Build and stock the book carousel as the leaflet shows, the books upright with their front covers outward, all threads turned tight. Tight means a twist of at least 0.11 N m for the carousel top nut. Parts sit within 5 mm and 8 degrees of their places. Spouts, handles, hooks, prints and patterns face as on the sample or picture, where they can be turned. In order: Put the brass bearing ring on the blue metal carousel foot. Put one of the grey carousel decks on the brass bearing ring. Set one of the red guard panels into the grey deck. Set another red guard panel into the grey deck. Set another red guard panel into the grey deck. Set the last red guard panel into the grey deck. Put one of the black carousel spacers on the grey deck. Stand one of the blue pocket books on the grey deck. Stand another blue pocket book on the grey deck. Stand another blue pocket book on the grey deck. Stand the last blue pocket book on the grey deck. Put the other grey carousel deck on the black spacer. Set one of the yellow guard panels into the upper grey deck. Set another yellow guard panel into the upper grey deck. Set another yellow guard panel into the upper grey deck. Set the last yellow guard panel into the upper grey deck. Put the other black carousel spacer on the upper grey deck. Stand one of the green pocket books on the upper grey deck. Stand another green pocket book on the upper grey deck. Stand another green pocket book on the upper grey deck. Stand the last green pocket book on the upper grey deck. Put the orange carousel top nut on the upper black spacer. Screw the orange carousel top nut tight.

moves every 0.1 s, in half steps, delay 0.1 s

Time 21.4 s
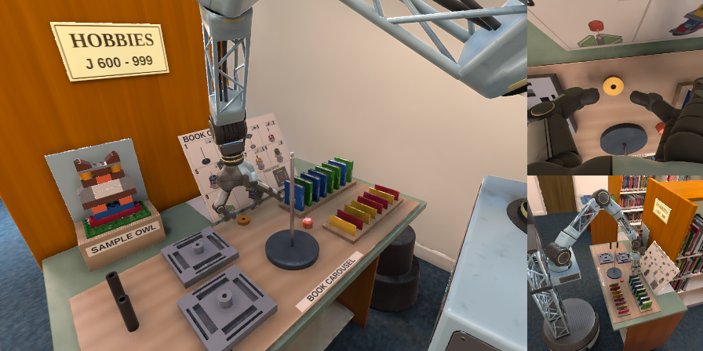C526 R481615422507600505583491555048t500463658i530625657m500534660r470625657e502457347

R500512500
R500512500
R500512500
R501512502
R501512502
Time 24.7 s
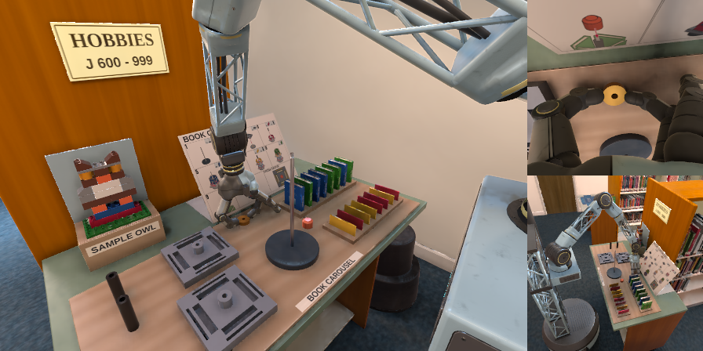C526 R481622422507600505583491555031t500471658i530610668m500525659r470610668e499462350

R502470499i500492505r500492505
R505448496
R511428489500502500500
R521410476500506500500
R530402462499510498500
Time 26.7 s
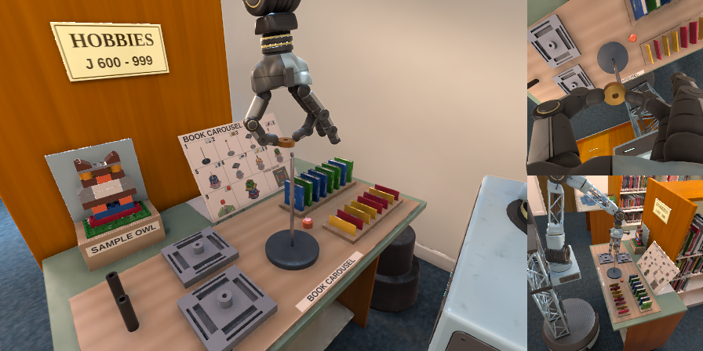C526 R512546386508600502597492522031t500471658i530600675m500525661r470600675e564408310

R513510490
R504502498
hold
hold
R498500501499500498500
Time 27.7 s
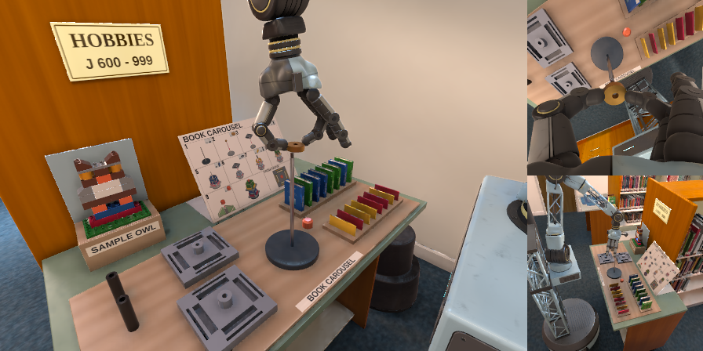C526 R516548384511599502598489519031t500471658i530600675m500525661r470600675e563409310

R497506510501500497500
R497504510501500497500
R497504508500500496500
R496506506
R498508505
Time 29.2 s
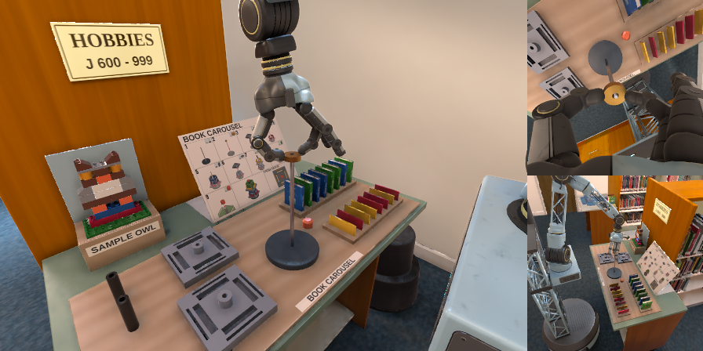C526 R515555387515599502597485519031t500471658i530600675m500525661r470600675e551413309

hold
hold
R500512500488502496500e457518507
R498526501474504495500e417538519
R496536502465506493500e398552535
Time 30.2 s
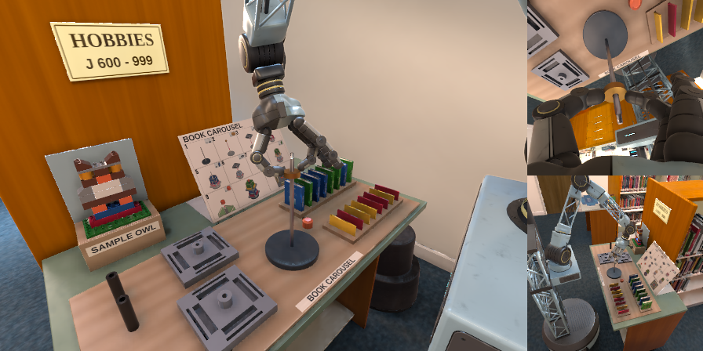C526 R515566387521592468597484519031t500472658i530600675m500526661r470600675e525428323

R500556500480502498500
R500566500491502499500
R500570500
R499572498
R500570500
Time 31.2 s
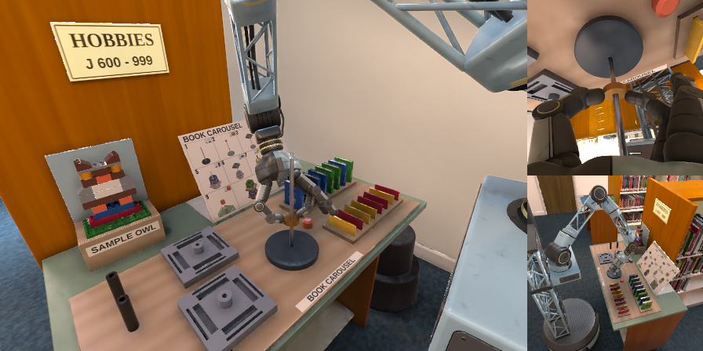C526 R515600387523585453597485519031t500472658i530600675m500526661r470600675e504452343

R500562500e473544520
R500556500e480538519
R500542500
R500526500
R500518500
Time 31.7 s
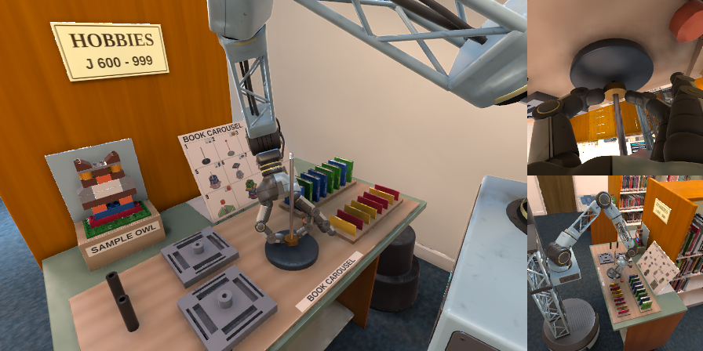C526 R515614387523585453597484519031t500472658i530600675m500526661r470600675e498463348

R500518500
R500512500
hold
hold
Rt500511494m500480489
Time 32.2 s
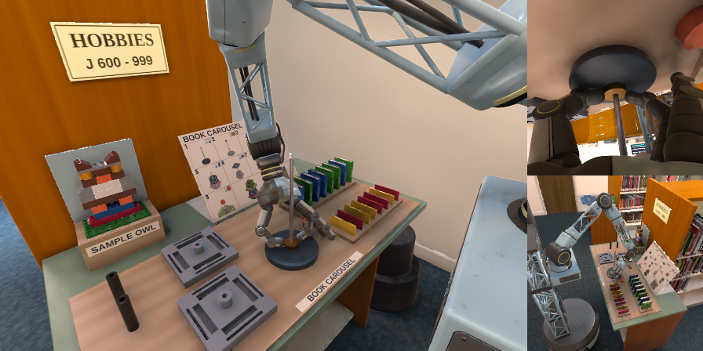C526 R515617387523586454597485519031t500472658i530600675m500526661r470600675e497465349

R500498500t500504498m500492496
Rt500499500m500500501
Rm500501500
Rt500499500
Rt500498500m500502500
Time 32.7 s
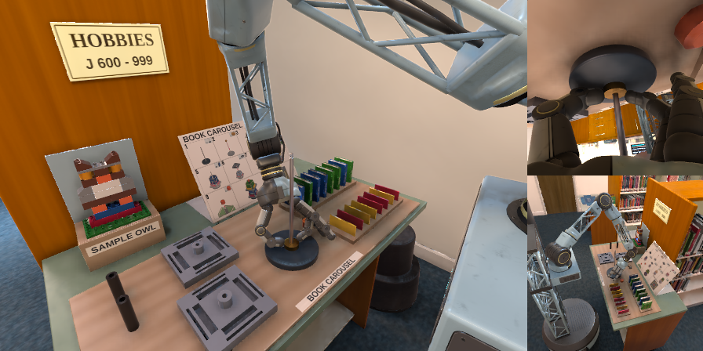C526 R515617387523586454597485519032t500471658i530600675m500526661r470600675e497465349

Rt500497500m500503500
Rt500494500i500507496m500507500r500507496
Rt500493501i500514491m500508500r500514491
Ri500519487r500519487
Ri500517488r500517488
Ri500512491r500512491
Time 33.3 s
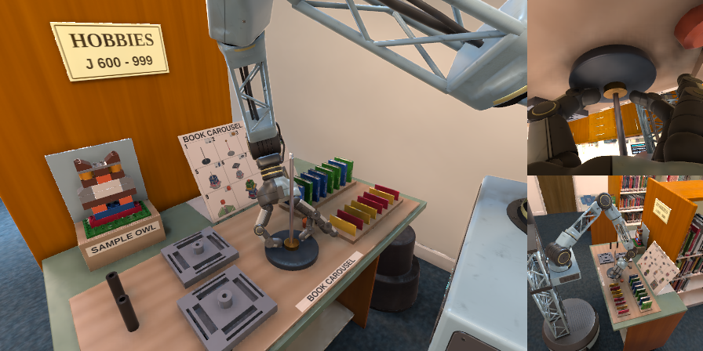C526 R515617387523586454597485519045t500465658i530608670m500533661r470608670e497465349

R500490504i500507494r500507494
R500480511
R498472520
R497470529i500503497r500503497
R497474534i500504496r500504496
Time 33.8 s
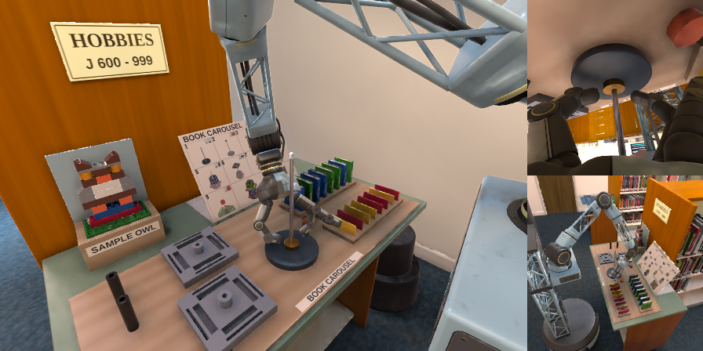C526 R515614389523586454597485519049t500463659i530622660m500535661r470622660e498463349

R500478530
R499486520
Ri500505496r500505496
hold
Ri500503497r500503497
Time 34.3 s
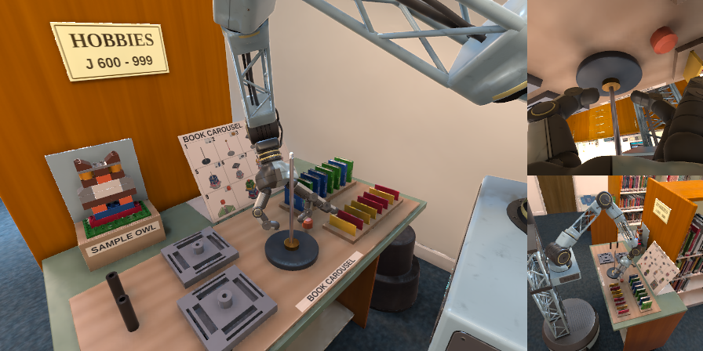C526 R514609395523586454597485519049t500463659i530622659m500535661r470622659e500462351

hold
Rt500496504m500504504
Rt500484514m500519514
Rt500460519m500539518
Rt500451513m500542513
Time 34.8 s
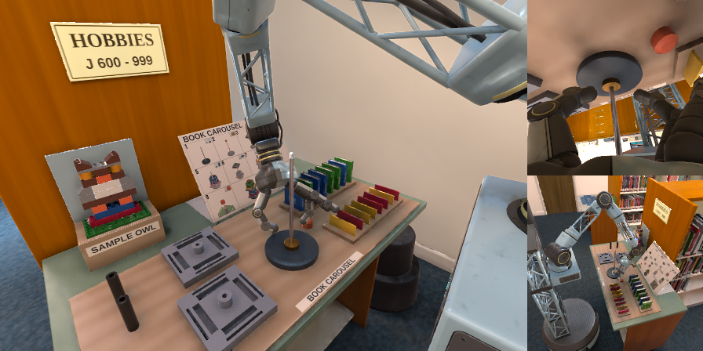C526 R514609395523586454597485519070t500454668i530625656m500547671r470625656e500462351

Rm500535503
hold
Rt500492498
hold
R498500501t500499499m500499500
R487496495498492501500t500504499m500495500
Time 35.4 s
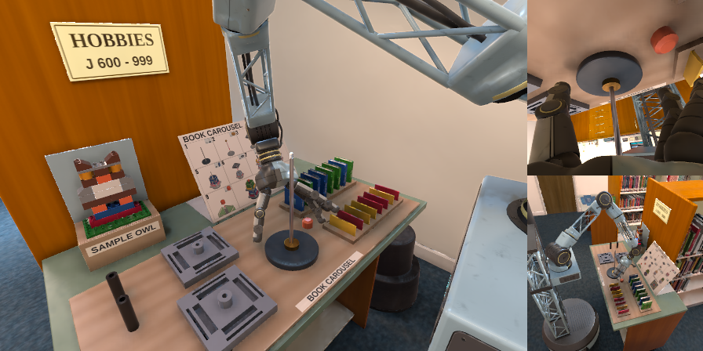C526 R514609395523586454597485519152t500408676i530625656m500590678r470625656e500462351

R469494487498482501500t500507500m500492500
R444488475497466503500t500509500m500490500
R426484468495456504500t500510500m500490500e482500445
R417480456493450505500t500509499m500490499
R416482444493448503500t500508499m500490499
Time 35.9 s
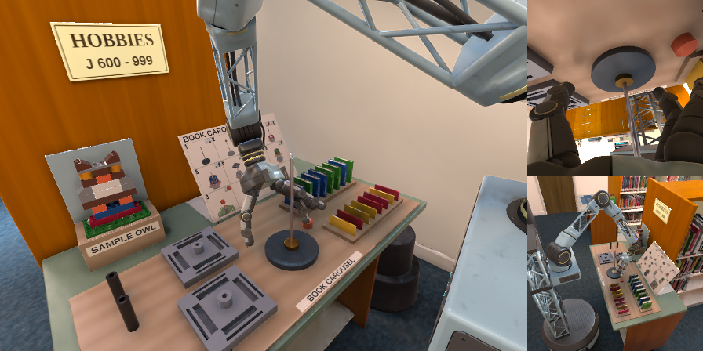C526 R506607392529585456593487535140t500416677i530625656m500579679r470625656e498461344

R421480435494452502500t500506499m500490499
R430480425494456502500t500506500m500489500
R442482418496468506500t500507500m500489501
R453484411497482508500t500508500m500488501
R466484406499498509500t500509500m500488500e516468444
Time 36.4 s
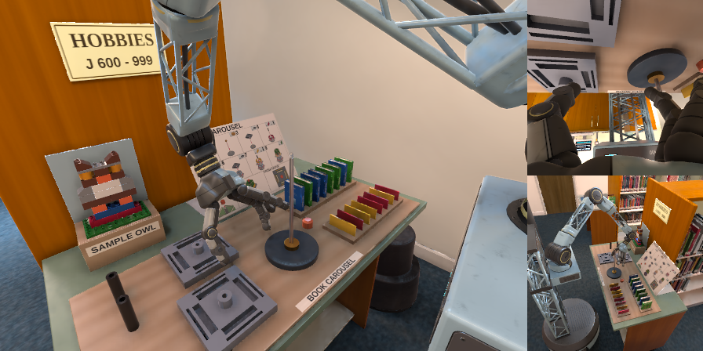C526 R485602374543584468568492573110t500428676i530625656m500562678r470625656e496459327

R473484403499512509500t500509500m500489500e523464445
R476484404500518511500t500509500m500489500
R477488412499518509500t500509500m500489500
R482504436500512506500t500509500m500488500
R491524463500506504500t500510500m500488500
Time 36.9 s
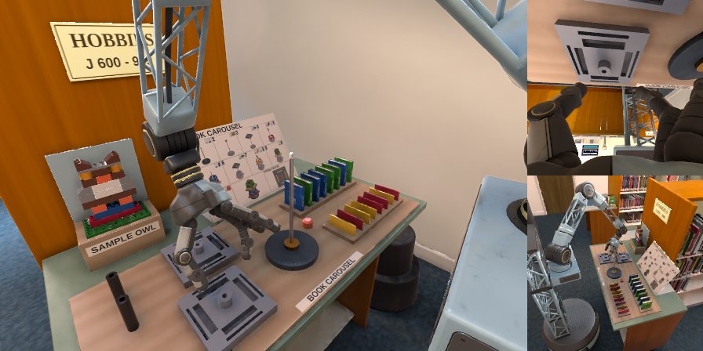C526 R477598350534588466574498567082t500440676i530625656m500545678r470625656e501450314

R495526489t500510500m500495500
R499512498498502501500t500510500m500495500
Rt500510500m500496500
Rt500511500
Rt500512500
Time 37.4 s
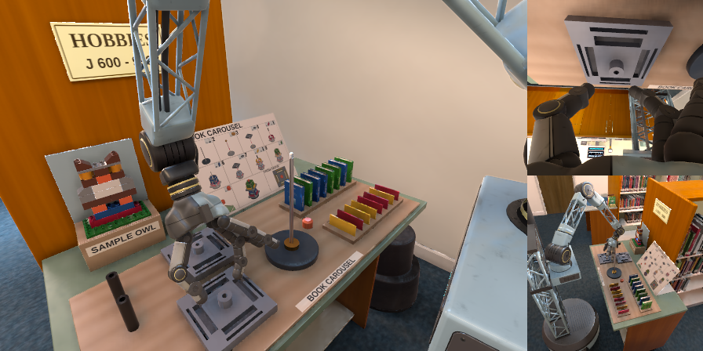C526 R475602345531588464576499565057t500453676i530625656m500534678r470625656e501451312

Rt500502499i500499501m500496499r500499501
Rt500508498i500495504m500485496r500495504
Rt500502500i500500501m500501500r500500501
R501508502t500504500m500504501
R500518504t500503501
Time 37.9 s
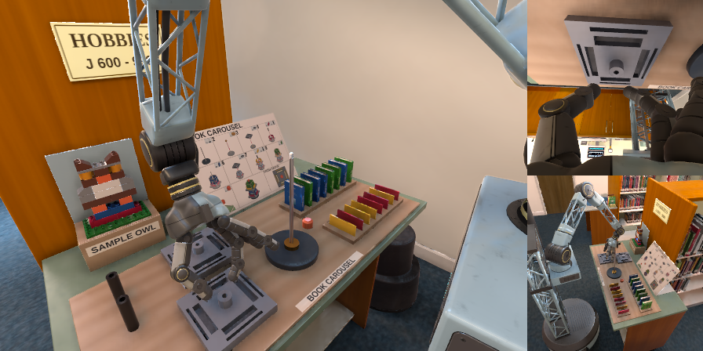C526 R476602345531588464576499565037t500464675i530622659m500524676r470622659e501451312

R500526506501500502500
R500526506
R500524504
R499526503t500501500m500499500
R499526503t500505500m500495500
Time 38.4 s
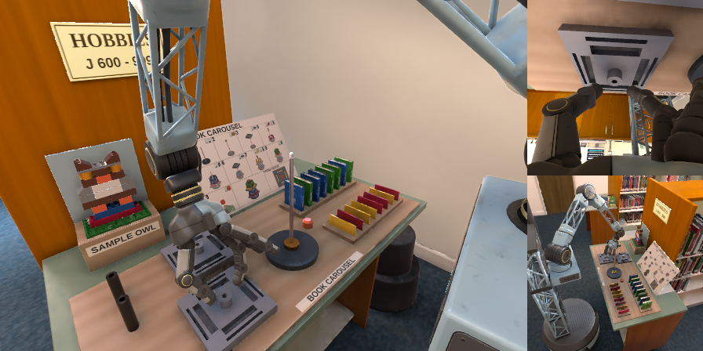C526 R476608346531588465576500565041t500466676i530624657m500531678r470624657e498454314

R501526502t500508500m500492500
R500516500t500511500m500490500
Rt500506499i500499501m500492498r500499501
Rt500514495i500495505m500479492r500495505
Rt500522490i500493506m500465482r500493506
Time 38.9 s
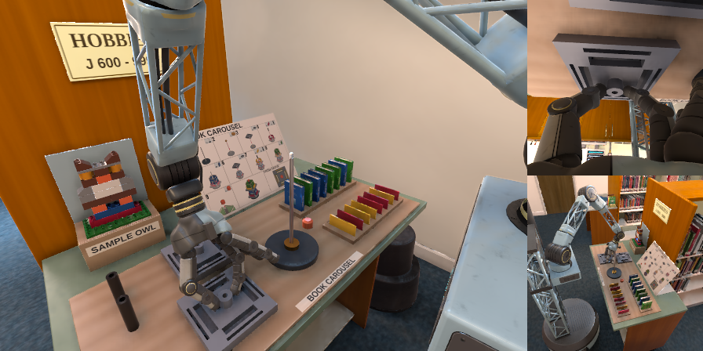C526 R475613346531588465576500565027t500474676i530624657m500524678r470624657e496458315

Rt500526488i500492506m500461479r500492506
Rt500529487i500492506m500457477r500492506
Rt500529487i500492506m500457477r500492506
Ri500492505r500492505
Ri500492505r500492505
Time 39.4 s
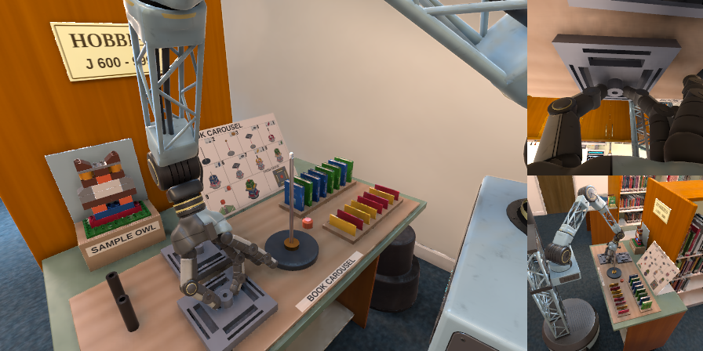C526 R475613346531588465576500565023t500476675i530614666m500522677r470614666e496458315

R501496502i500492505r500492505
Ri500492505r500492505
Ri500492505r500492505
hold
hold
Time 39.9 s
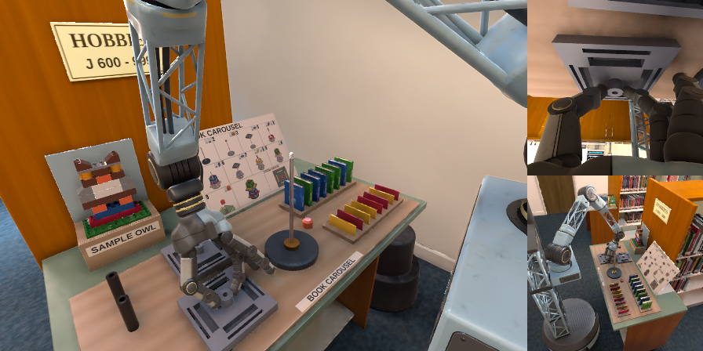C526 R476613346531588465576500565023t500476675i530601674m500522677r470601674e496457315

R500486500
R500472500
R503452501500498500500
R505434507498490501500e526462485
R511418517498474501500e534456482
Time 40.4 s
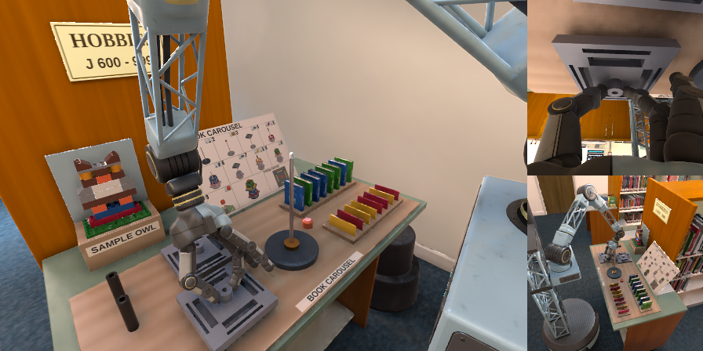C526 R476608346531588465576500565023t500476675i530598675m500522677r470598675e498454315

R521406526499456498500
R526402532499444498500
R530402535498440496500
R530402535500440496500
R530402535500440496500
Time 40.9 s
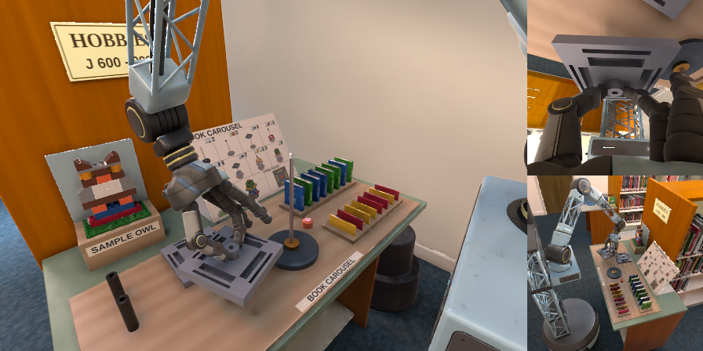C526 R480587352540588476551501586023t500476675i530598676m500522677r470598676e510441310

R529402534501440497500
R530404537501440497500
R532402536500438496500
R534402536500438496500
R533402534501438497500
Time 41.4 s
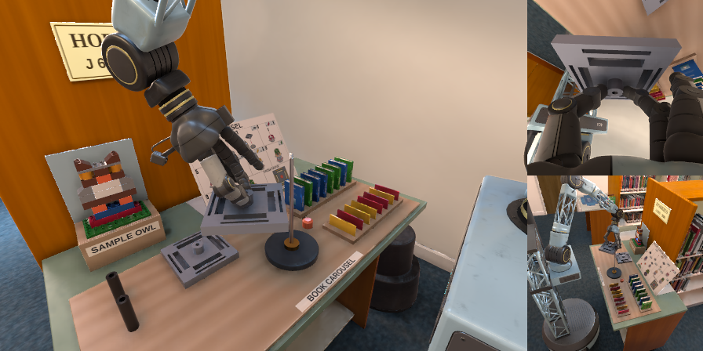C526 R488562361548588500500499600023t500476675i530598676m500522677r470598676e528426307

R537406537501440497500e601444498
R546420544500440500500e606448506
R552442548499444503500
R548470543497456503500
R537494532497470503500
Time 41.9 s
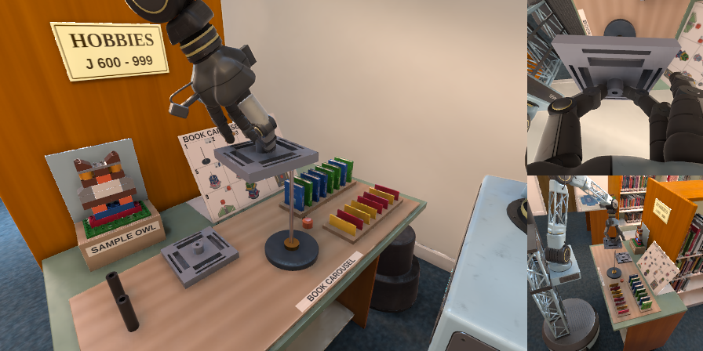C526 R499539373540588527445499584023t500476675i530598676m500522677r470598676e555411309

R518506517500484500500
R504502505
hold
hold
hold
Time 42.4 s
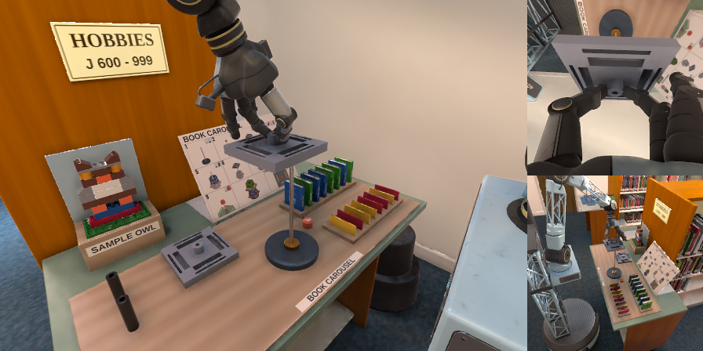C526 R503538378535588531434499575023t500476675i530598676m500522677r470598676e562409311

hold
hold
R500500500
hold
hold
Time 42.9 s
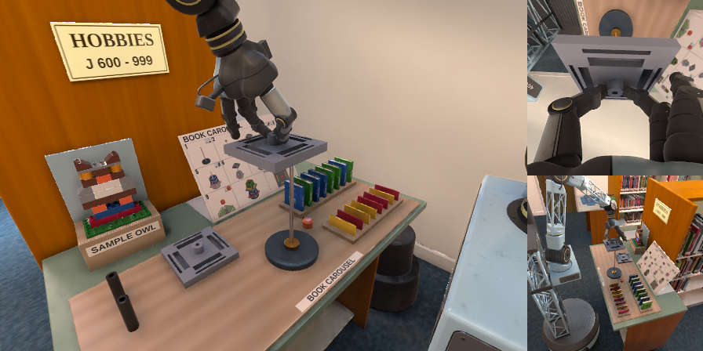C526 R503538378535588531434499575023t500476675i530598676m500522677r470598676e562409311

hold
R515500509
R528502521500502500500
R538502530500504500500
R541502531
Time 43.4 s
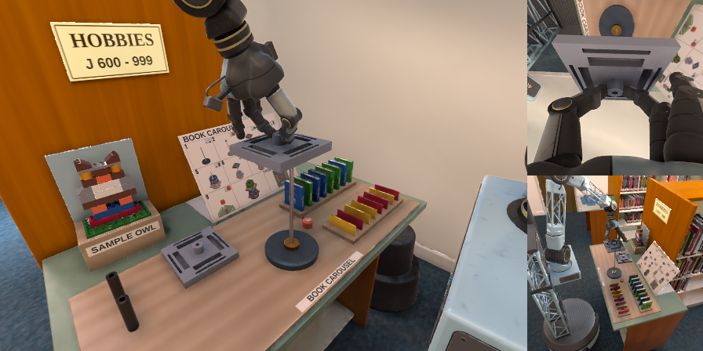C526 R507539380535588531435499576023t500476675i530598676m500522677r470598676e563408312

R537502528500502500500
R531502524500502500500
R519500514
hold
hold
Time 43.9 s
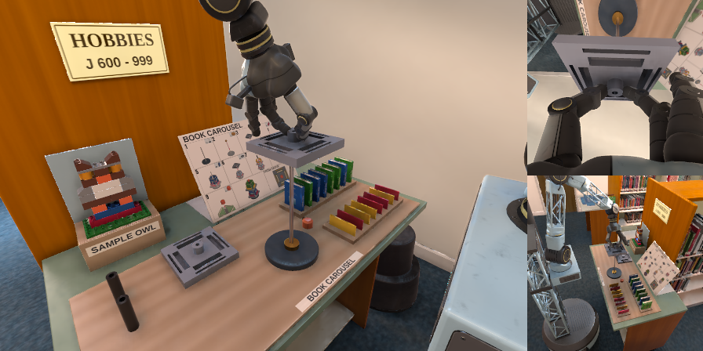C526 R515540386536588530436500577023t500476675i530598676m500522677r470598676e566407314

R500498500
hold
R500502500
R500506500
R500510500
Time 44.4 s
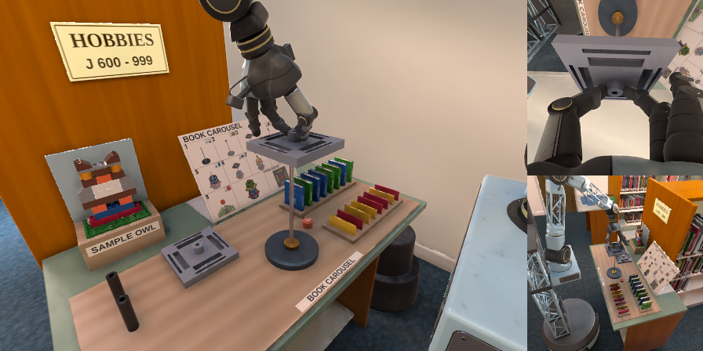C526 R515540386536588530436499577023t500476675i530598676m500522677r470598676e566407314

R500510500
R500508500
R500508500
R500508500
R500498500
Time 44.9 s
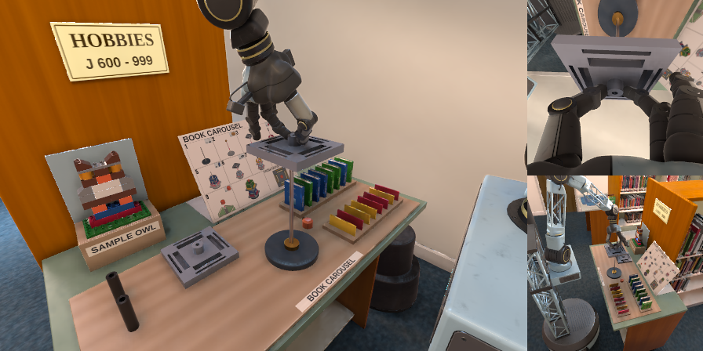C526 R515542386536588531436499577023t500476675i530598676m500522677r470598676e564408314

hold
hold
hold
hold
hold
R500496500
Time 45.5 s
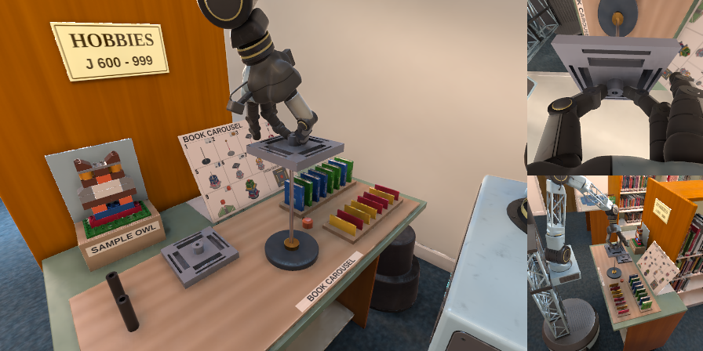C526 R515542386536588530436499577023t500476675i530598676m500522677r470598676e565408314

R500492500
R497490499
R497492497
R497496497
R499502498
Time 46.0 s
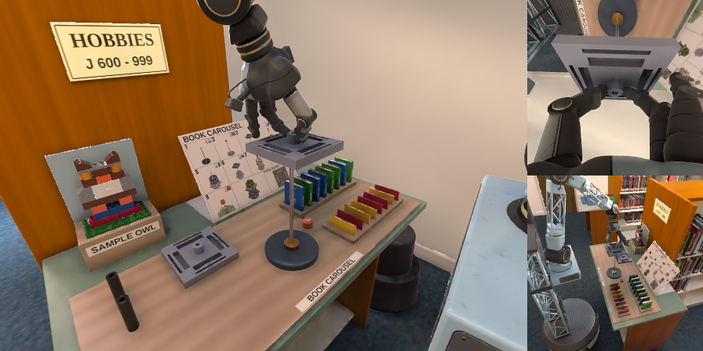C526 R514541386536588530436499577023t500476675i530598676m500522677r470598676e565408314

R499506498
R500508500
R500510500
R500510500
R500498500
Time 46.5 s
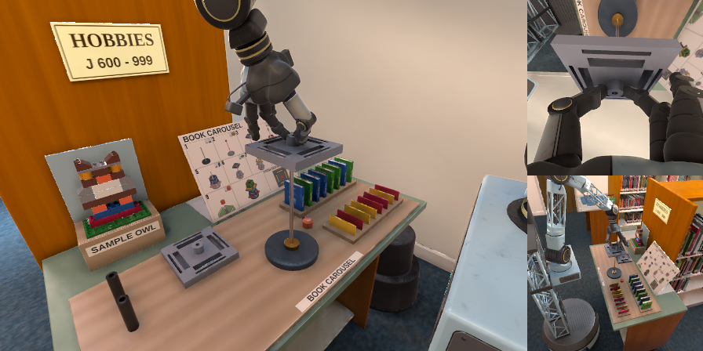C526 R514542386536588531436500577023t500476675i530598676m500522677r470598676e564408314

hold
hold
hold
hold
hold
